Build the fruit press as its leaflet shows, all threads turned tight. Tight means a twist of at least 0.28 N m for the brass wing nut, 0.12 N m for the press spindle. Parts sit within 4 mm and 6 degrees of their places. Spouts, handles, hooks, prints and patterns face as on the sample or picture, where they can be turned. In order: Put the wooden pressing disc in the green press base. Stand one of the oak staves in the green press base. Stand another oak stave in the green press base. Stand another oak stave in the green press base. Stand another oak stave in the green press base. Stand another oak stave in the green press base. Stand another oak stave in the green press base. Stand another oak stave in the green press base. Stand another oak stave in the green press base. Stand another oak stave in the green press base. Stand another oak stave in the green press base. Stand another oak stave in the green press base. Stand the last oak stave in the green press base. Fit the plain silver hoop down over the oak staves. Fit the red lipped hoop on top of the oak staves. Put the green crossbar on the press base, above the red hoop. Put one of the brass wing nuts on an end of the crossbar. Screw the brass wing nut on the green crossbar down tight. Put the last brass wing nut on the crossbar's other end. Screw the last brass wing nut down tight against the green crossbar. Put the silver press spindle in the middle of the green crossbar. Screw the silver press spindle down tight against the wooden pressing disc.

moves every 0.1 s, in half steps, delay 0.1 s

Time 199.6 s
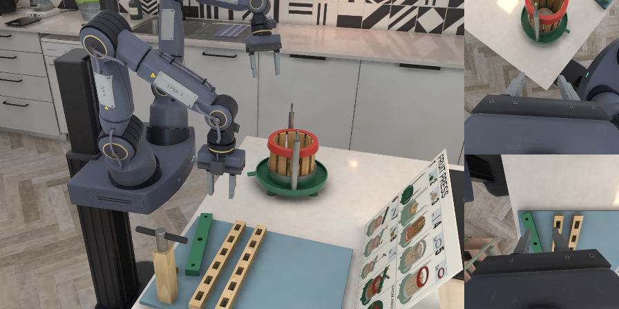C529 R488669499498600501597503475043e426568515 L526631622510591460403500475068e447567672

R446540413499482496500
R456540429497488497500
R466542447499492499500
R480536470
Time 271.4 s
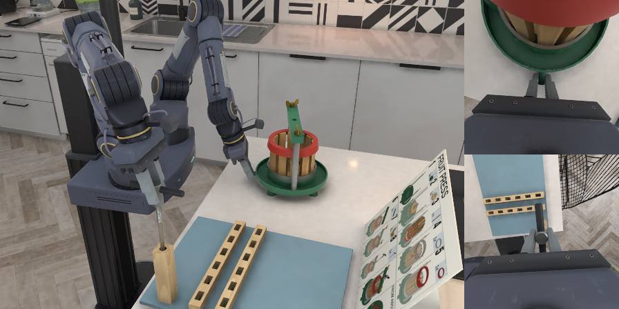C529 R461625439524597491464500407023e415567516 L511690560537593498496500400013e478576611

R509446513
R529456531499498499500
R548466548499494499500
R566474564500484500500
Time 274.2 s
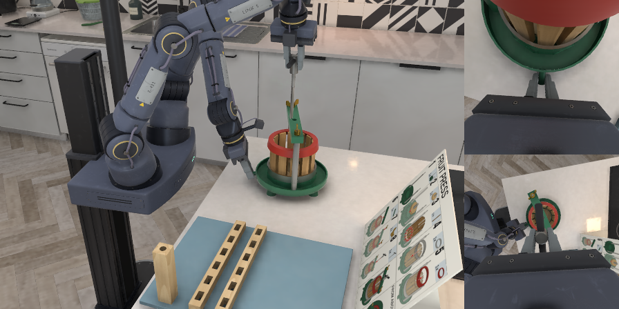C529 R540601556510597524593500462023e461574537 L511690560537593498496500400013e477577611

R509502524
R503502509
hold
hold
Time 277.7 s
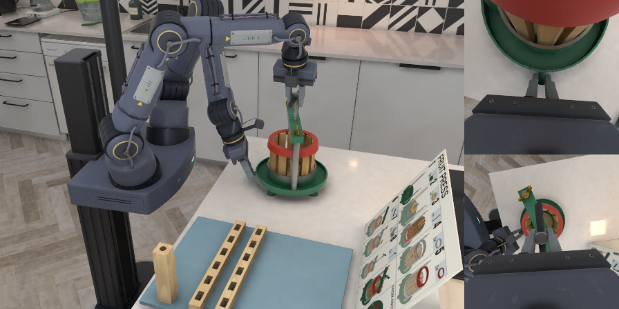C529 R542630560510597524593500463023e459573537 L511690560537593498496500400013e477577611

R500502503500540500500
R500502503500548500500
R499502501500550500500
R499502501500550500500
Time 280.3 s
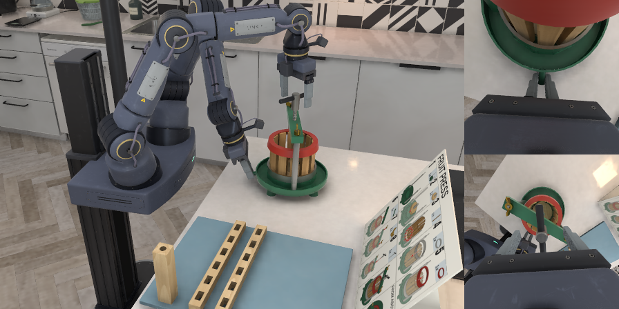C529 R542627559503600502555500417089e461574547 L511690560537593498496500400013e477577611

R446496515
R436498508
R439498514
R446500536
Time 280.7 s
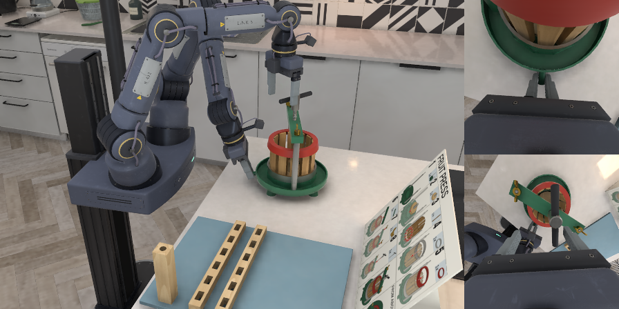C529 R531627561501600500555500416089e455570548 L511690560537593498496500400013e477577611

R465500560499498501500
R492500570
R520502566
R542502554
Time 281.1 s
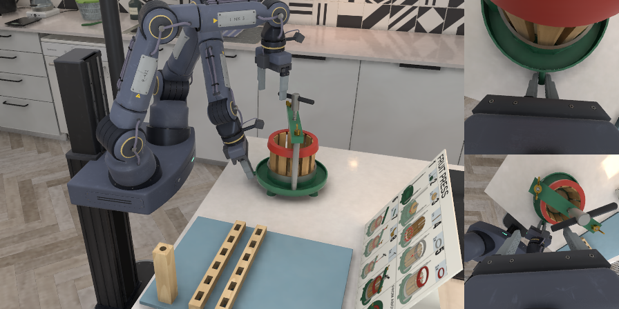C529 R527627573500600499555499417089e450568551 L511690560537593498496500400013e477577611

R557502532
R566502512
R564502487
R552502459501498499500
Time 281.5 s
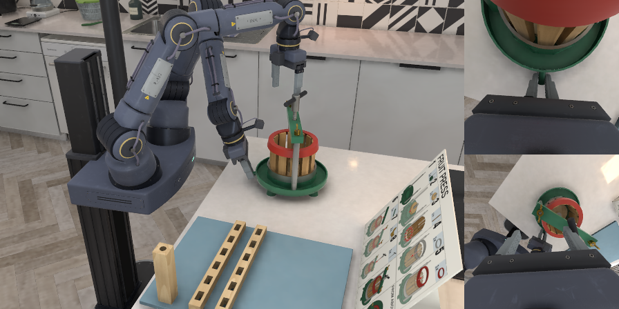C529 R539628578500600499555500417089e462575557 L511690560537593498496500400013e477577611

R526502440
R498500431
R471500437
R451500450
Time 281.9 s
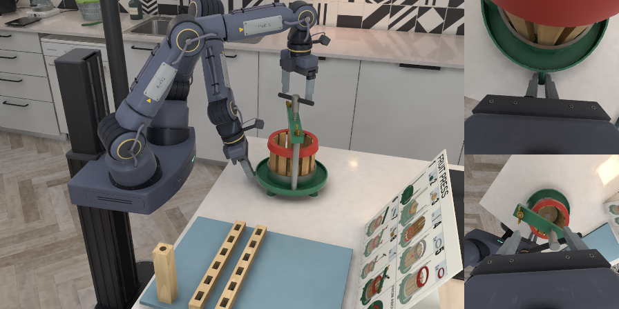C529 R543628566500600500556500417088e467578553 L511690560537593498496499400013e477577611

R436500470e438462478
R430500492
R433500519
R446502545
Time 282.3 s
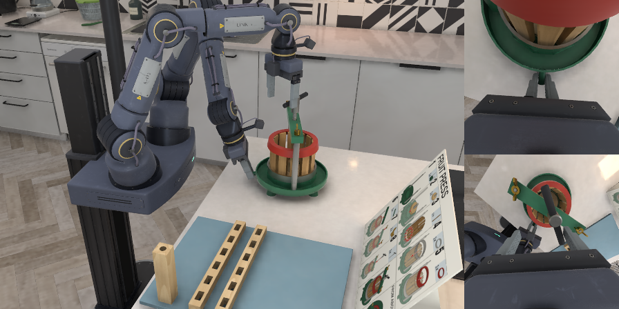C529 R531629561501600500556500417089e455570548 L511690560537593498495499400013e477577611

R471502563
R499500569
R526500563499498501500
R545502554
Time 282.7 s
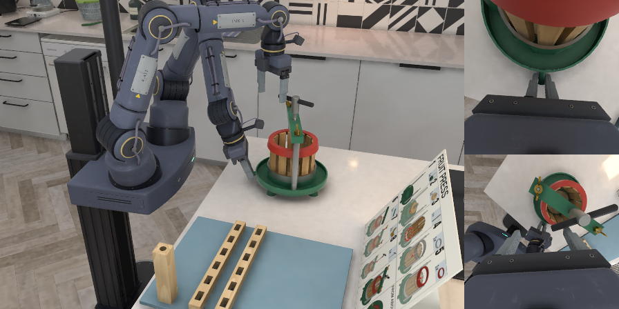C529 R527629573500600500556500417089e450568550 L511690560537593498496500400013e477577611

R558502530
R566502509
R563502479
R547502453
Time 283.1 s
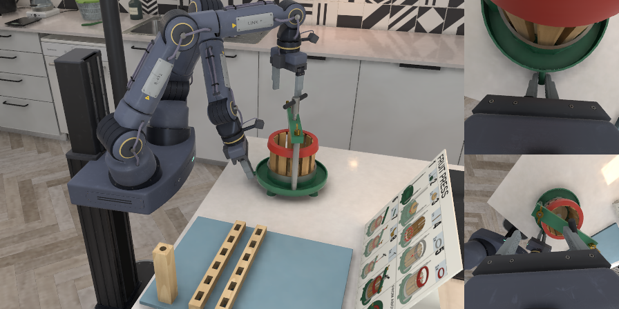C529 R539630578500600499557500418089e462575557 L511690560537593498496499400013e477577611

R522502436
R494500432501498499500
R468500440
R448500453
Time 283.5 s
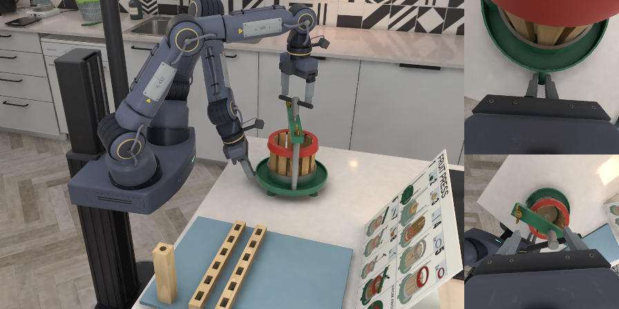C529 R543630565500600500558500418089e466577553 L511690560537593498496499400013e477577611

R434500474
R427500498e434464485
R434500523
R449502551
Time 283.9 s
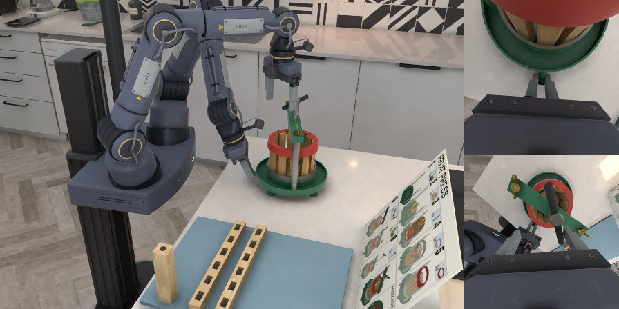C529 R530631561500600500558500418089e454570547 L511690560537593498495499400013e477577611

R478502567
R505502572
R530500562
R549502547
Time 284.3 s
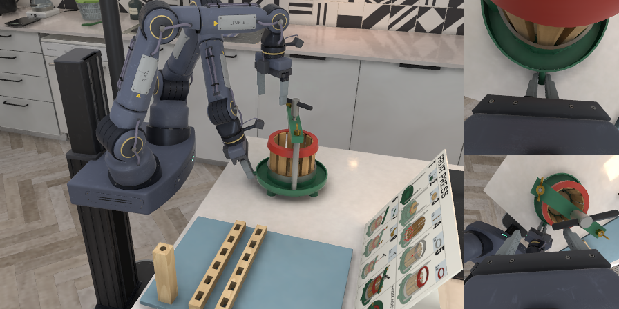C529 R527631574500600500558500418089e451569551 L511690560537593498496499400013e477577611

R560502526500498500500
R566502504
R559502475
R544502448
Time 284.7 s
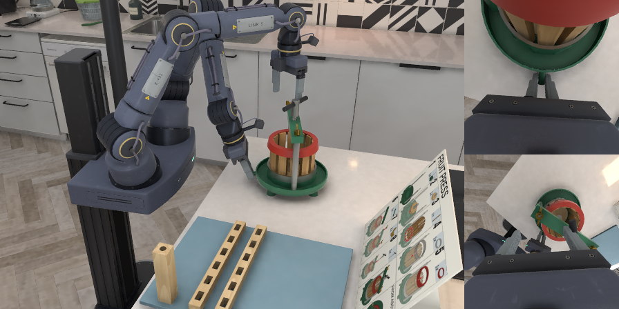C529 R540632578500600500558500419089e463575557 L511690560537593498496499400013e477577611

R518500434
R488500435
R462500442
R445500456
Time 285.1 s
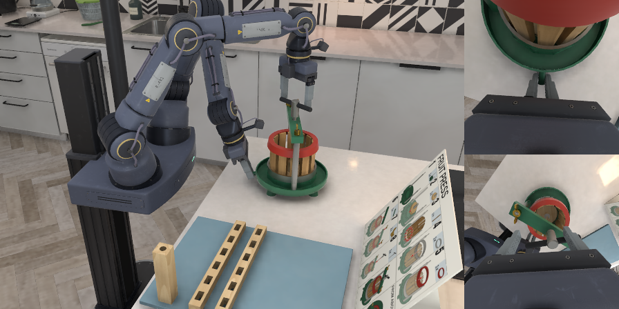C529 R542632565500600500558500419089e466577552 L511690560537593498496499400013e477576611

R434500477
R428500502e437468488
R435500530
R453500555500498500500
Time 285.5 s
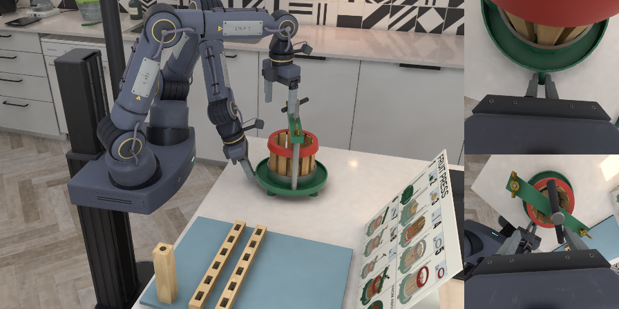C529 R529633561500600500558500419089e454570547 L511690560537593498496499400013e477576611

R474502554
R489500532
hold
hold
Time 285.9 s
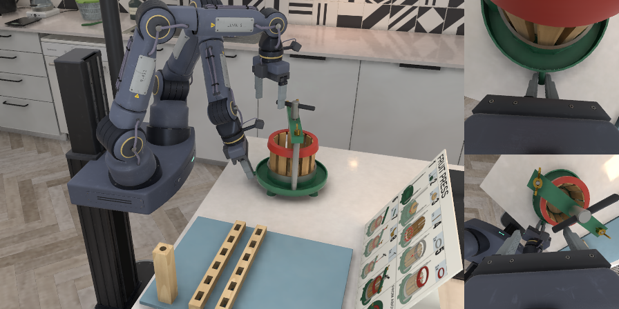C529 R525633569500600500559500419089e449568549 L511690560537593498496499400013e477577611

hold
hold
R512500527
R528502550
R546502552
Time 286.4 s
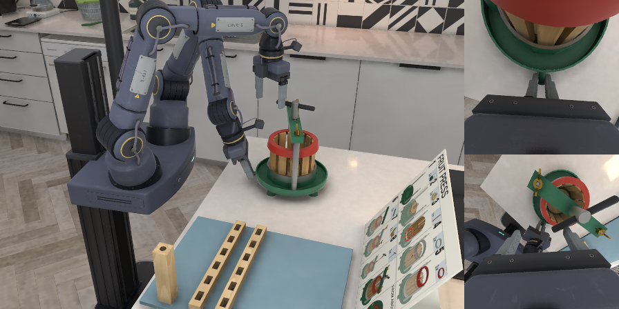C529 R525633571500600500559500419089e450568550 L511690560537593498496499400013e477577611

R555502533
R566502509
R564502487
R548502458
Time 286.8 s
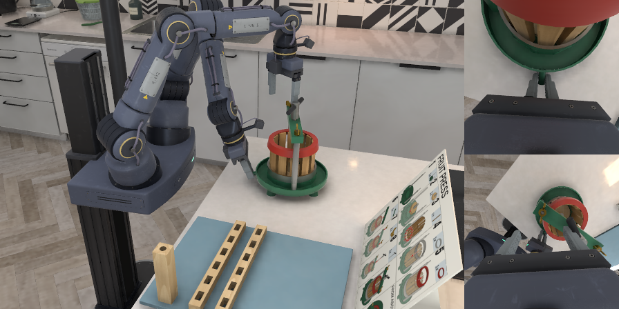C529 R537633578500600500559500419089e461575556 L511690560537593498496499400013e477577611

R526502437
R495500431
R472500438
R453500456
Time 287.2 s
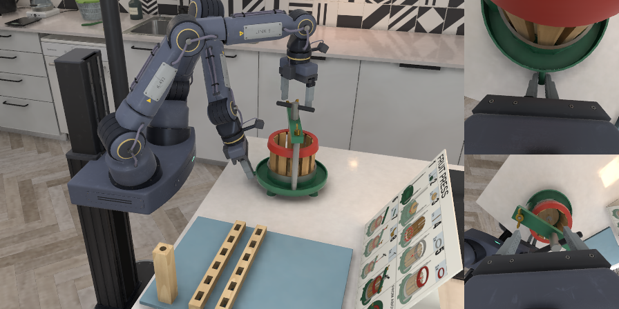C529 R543634567500600500559500419089e466577552 L511690560537593498496499400013e477576611

R447500473
R451500491
R459500503
R470500509
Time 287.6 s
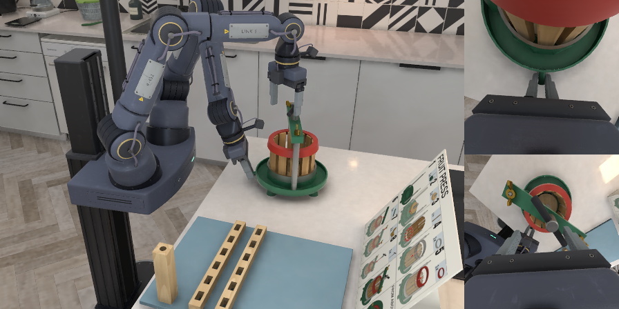C529 R534634560500600500559500419089e457571547 L511690560537593498495499400013e477577611

R480498511
R488498508
R501498504
R531500495e531516515
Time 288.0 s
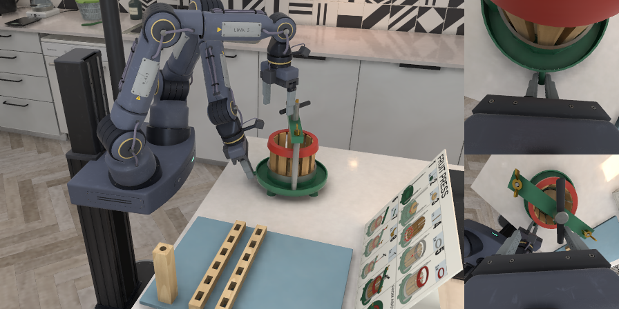C529 R530635562500600500559500419089e453569546 L511690560537593498495499400013e477577611

R558500489
R561502486
R543502490
R520506495
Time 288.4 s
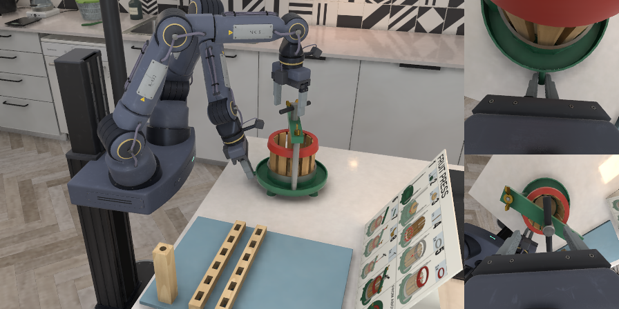C529 R539635560500600500559500419089e461574549 L511690560537593498496499400013e477577611

R506510500
hold
R497502503
hold
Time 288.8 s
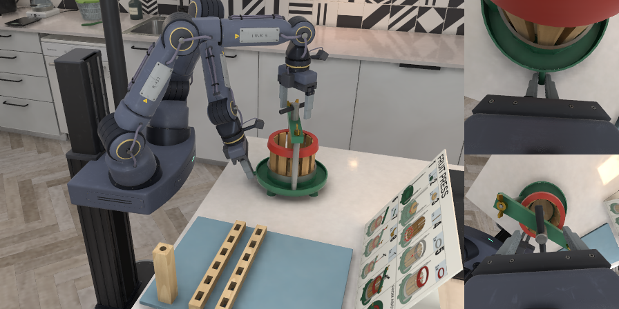C529 R542637559500600500559500419089e464576549 L511690560537593498496499400013e477577611

hold
R499496501500500500460
R499496501500500500460
R499498501500500500460
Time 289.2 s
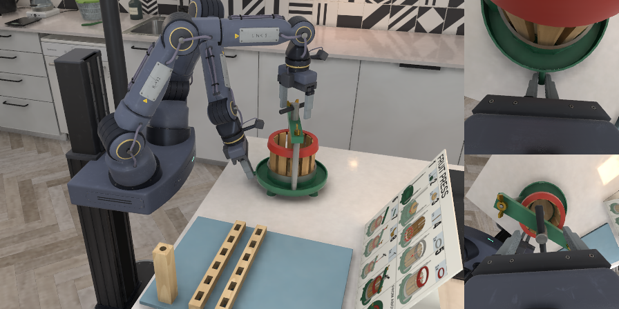C529 R542636559500600500559500419088e464576549 L511690560537593498496499400013e477577611

R497500503500500500460
R496500501500500500460
R496498501500500500460
R499498501500500500460
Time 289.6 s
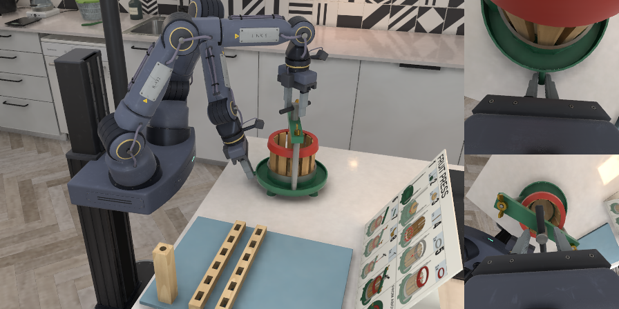C529 R542637559500600500559500419049e464576549 L511690560537593498496499400013e477577611

R499498501500500500460
R499500501500500500467
R497498503500504500500
R497498503500528500500
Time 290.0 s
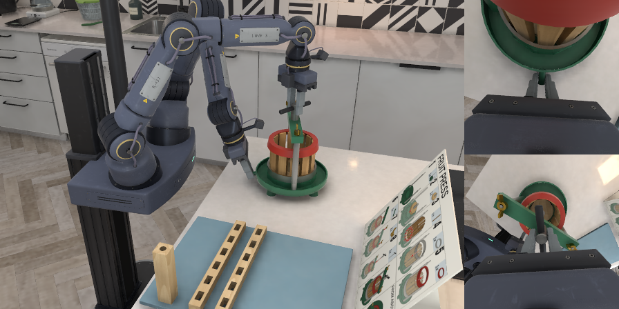C529 R542636559500600500559500419023e464576549 L511690560537593498496499400013e477577611

R497500503500556500500
R497500503500582500500
R497500503500596500500
R497500503500600500500
